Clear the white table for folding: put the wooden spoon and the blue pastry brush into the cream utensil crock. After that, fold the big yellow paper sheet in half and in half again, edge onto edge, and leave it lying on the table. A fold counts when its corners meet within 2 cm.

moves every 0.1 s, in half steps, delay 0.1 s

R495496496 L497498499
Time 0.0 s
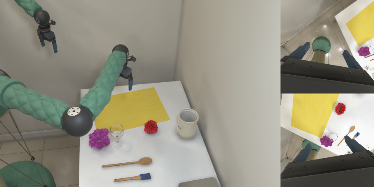C542 R474764553500600500580500440110e437705431 L356755630500600500580500440110e258627666

R495490496e503480510 L497492499
R495480496e501472506 L496480500e514492504
R494464494e503460505 L496464500e514476504
R494448494e503452505 L495450499e512464505
R494436494e502444508 L495440499e509460504
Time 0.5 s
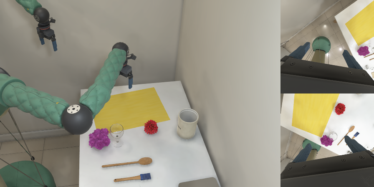C542 R474758553500600500580500440110e437700431 L356749630500600500580500440110e258621666

R495444496e504448507 L496446500e512462505
R495452496e504450507 L497452499e515464505
R497454495e504450507 L497454499e516464504
R497452495e504450507 L497454499e514464504
R495452496e504452507 L497454499e514464504
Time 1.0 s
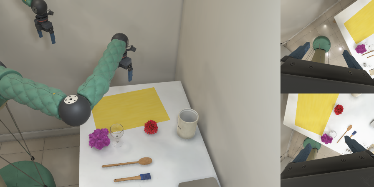C542 R474746552500600500580500440110e437690431 L356738630500600500580500440110e258612667

R495456496e504454507 L496458500e516466504
R494468494e504460507 L496468500e523468503
R494482494 L496482500e523482503
hold
hold
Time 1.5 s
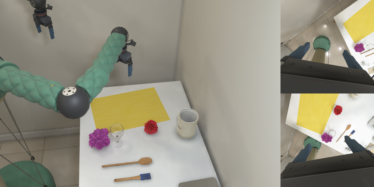C542 R474739552500600500580500440110e437680431 L356731630500600500580500440110e258602666

hold
hold
R497512483500504500460
R502536471498510501460
R508560458498514504460
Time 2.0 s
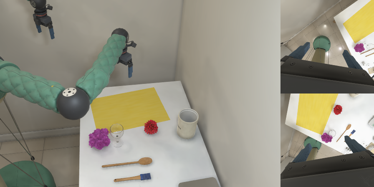C542 R475743550499600500578501438091e436680430 L356731630500600500580500440110e258602666

R511576450496518505460
R512588445497520506480 L497498499
R512590445497522506500
R514592444496522505500
R512590445496520505500
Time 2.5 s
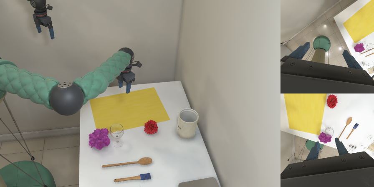C542 R478763538494600497567502426050e433672428 L356731630500600500580500440110e258602666

R511590443496520505500
R513590442497522506500
R514590444497522506500
R514592444496522505500
R512592445496522505500
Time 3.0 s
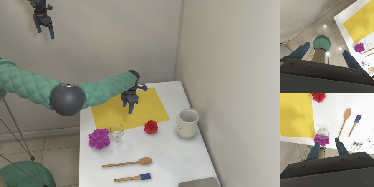C542 R483788524487599496552503415050e433673428 L356731630500600500580500440110e258602666

R513590446496522505500
R514590444496520505500
R514590444496520505500
R514590444496520505500
R514590444496518505500
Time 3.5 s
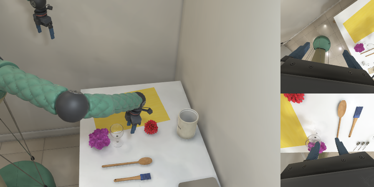C542 R487815508481598495533502406050e436684429 L356731630500600500580500440110e258602666

R514590444498518504500
R514590444498518504500
R515588445498516504500
R515588445498514504500
R510584453497512502500
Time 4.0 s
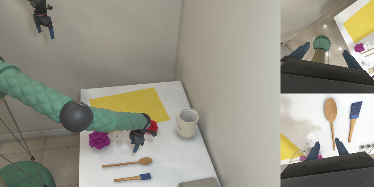C542 R492839494476597496519501402050e437700430 L356731630500600500580500440110e258602667

R508574465497510502500
R504560484
R499546494
R497524499
hold
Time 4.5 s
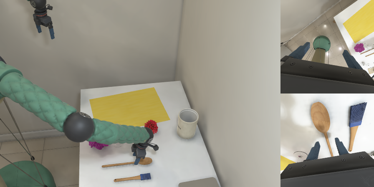C542 R493854490474597496514500401050e437713430 L356731630500600500580500440110e258602667

hold
hold
hold
hold
R497494499
R496492498
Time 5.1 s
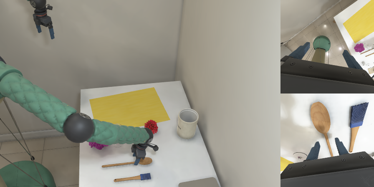C542 R493854490474597496514500401050e437713430 L356731630500600500580500440110e258602667

hold
R496494500
hold
hold
R497514499
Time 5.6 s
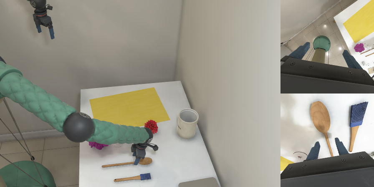C542 R493853490475597496514500401050e437712430 L356731630500600500580500440110e258602667

R498530501
R497538499
R500530500
R497516499
hold
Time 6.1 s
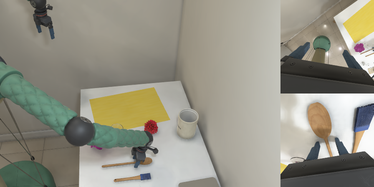C542 R493861490474597496514500401050e437719431 L356731630500600500580500440110e258602667

R496498498499500498460
R497498499500500500460
R497498499500500500460
hold
R498498497499500498470
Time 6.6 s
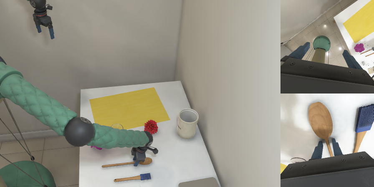C542 R493861490474597496514500401019e437720431 L356731630500600500580500440110e258602667

hold
hold
hold
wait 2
R506476499
R519452501501500497500
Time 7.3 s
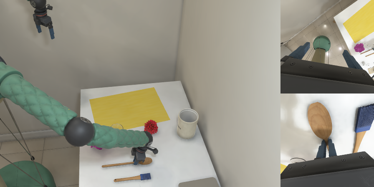C542 R493861490475597496514500401009e437720431 L356731630500600500580500440110e258602666

R533424504500500493500
R538408506502500492500
R545394511504498491500
R551394517505496488500
R553402527506492487500
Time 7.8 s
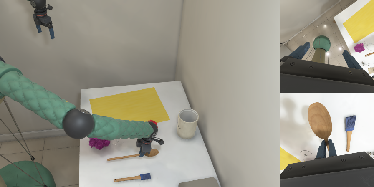C542 R503841492481598498515501401009e437706430 L356731630500600500580500440110e258602667

R555408535509486483500
R556416546513482479500
R559420554517478477500
R554428559517476477500
R556428562518474476500
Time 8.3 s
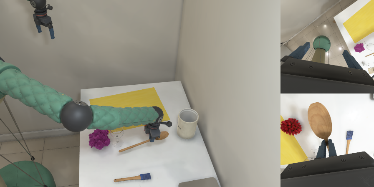C542 R518820503497600506530507405009e437696430 L356731630500600500580500440110e258602667

R554430561518476476500
R554430561518476476500
R554430561517476474500
R555430563519474473500
R552430562518474476500
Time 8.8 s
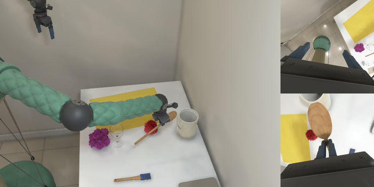C542 R534801520517595525554512417009e437695430 L356731630500600500580500440110e258602667

R552428562518474476500
R551430561518476476500
R551430561518476476500
R550428563518476476500
R549428562518476476500
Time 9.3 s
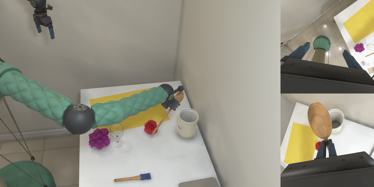C542 R547786535527586542572511431009e438701431 L356731630500600500580500440110e258602667

R551430561519476473500
R554432561520476475500
R562442559522478474500
R569456555523482475500
R577476550525488476500
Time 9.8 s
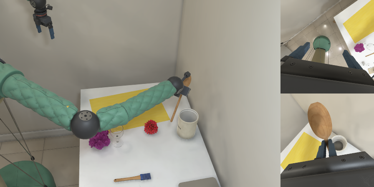C542 R562771551534571562586503449009e441718439 L356731630500600500580500440110e258602666

R579488545529492479500
R565500529525496483500
R548504519519500489500
R523500508
hold
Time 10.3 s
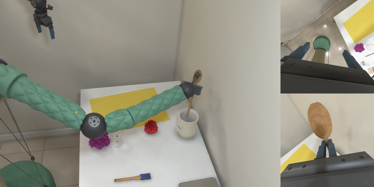C542 R580770559538552577589501455009e445740457 L356731630500600500580500440110e258602666

hold
hold
hold
R499498498
R499510498
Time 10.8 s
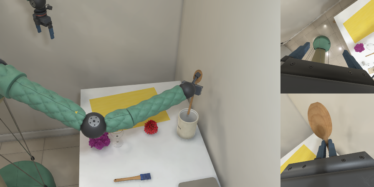C542 R580770559539551576589500454009e445741458 L356730630500600500580500440110e258602666

R497528499496500500500
R496550500494500501500
R496566500490500503500e507526549
R496582500490500506500e507530556
R497584502490500506500e508532562
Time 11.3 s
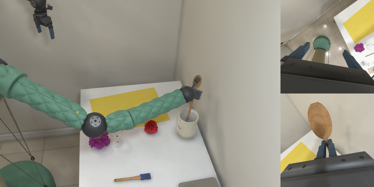C542 R580784560537557573589500455009e445745463 L356730630500600500580500440110e258601666

R499586503489502504500
R498582501489502504500
R496580500489500504500
R497564499490500503500
R497550499493500504500
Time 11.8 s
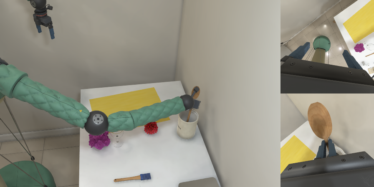C542 R581805561535564568589500455009e446751470 L356731630500600500580500440110e258601666

R496538500
R496528498496502500500
R496524498496502500500
R496516498497500502521
R496506500
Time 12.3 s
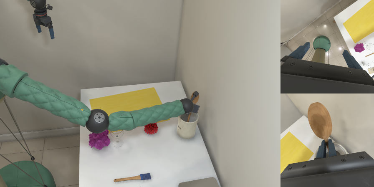C542 R581815561533568565589500454017e446755478 L356731630500600500580500440110e258601666

hold
hold
hold
hold
R490474483
R482454469e499482470
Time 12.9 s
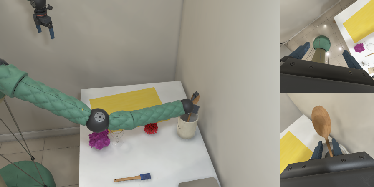C542 R581815561533568565589500455030e446755478 L356731630500600500580500440110e258601666

R474430450e497466439
R463422436498502501519
R450436421495508507500 L495496499
R437460411488516516500
R429492409485520522500
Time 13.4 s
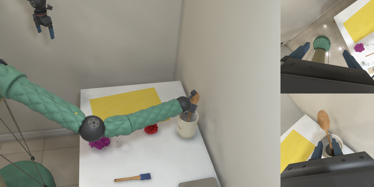C542 R572801546533571562587502451042e443743455 L356730630500600500580500440110e258601666

R427512413483522526500
R424526412481524527500
R426524411481524527500
R425524409481524527500 L496498500
R421522407481524527500
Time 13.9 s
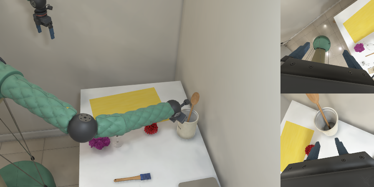C542 R553806523526587542572511432049e439713433 L356731630500600500580500440110e258602667

R420522410480524525500
R422520409480524525500
R421520411481524527500
R421522411481524527500
R423526415481524527500
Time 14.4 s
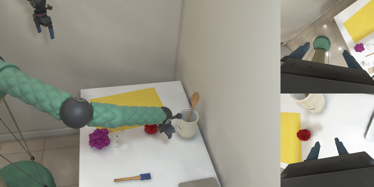C542 R535812502513596524555513417049e438692431 L356730630500600500580500440110e258602667

R423530415481524527500
R424540417481524527500
R426548420483524526500
R427562422483524526500
R433570428482522524500
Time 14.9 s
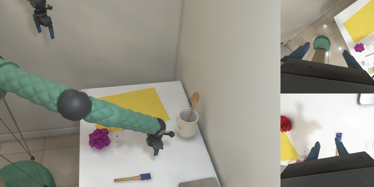C542 R515825480492599506531509405049e437683431 L356731630500600500580500440110e258602667

R437582435482520522500 L497498499
R445584444484518521500
R456582456488514516500
R467578466491512512500
R480564481
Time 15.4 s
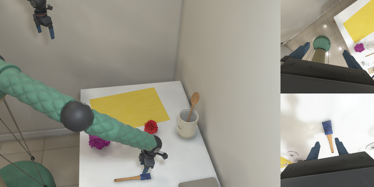C542 R504845467477597497516501401049e438696430 L356731630500600500580500440110e258602667

R490552494
R497526499
R497506499500500500500
hold
hold
